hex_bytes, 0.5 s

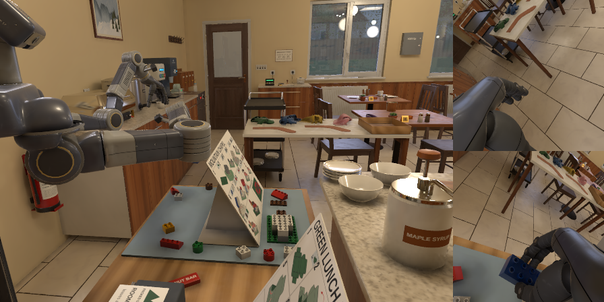R -147 363 1152, -4 99 10, 39 -8 92, 26, tips 15 27 124, 24 67 125, 6 67 125, -10 41 57, -22 41 52. L -338 191 1473, 0 100 0, -55 0 -83, 96, tips 15 12 123, 21 -106 124, 4 -106 125, -13 -107 122, -28 -104 102. Base. Camera 548, -1 29 96, 100 3 0

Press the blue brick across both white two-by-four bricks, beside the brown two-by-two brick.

5684783AA7348AC6D2E368008008008008008008008008008018167F9800800800800800800800800800000800800800800800800800800800800800800800800800800800800
